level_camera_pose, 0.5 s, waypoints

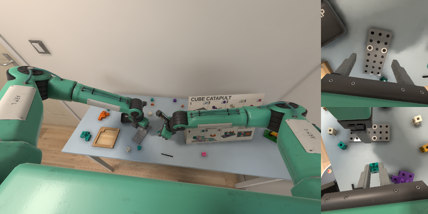R -4 621 320, -45 88 16, 33 0 94, 19. L -123 645 361, 0 100 1, 87 1 -49, 84. Base. Head 6 50. Camera 1481, 0 77 64, 100 0 0
R499655330455588516533500594019 L469661340500600501587501451084 B500500500 E500500

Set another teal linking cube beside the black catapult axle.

R499655330455588516533500594000 L469672339501600501587500451084
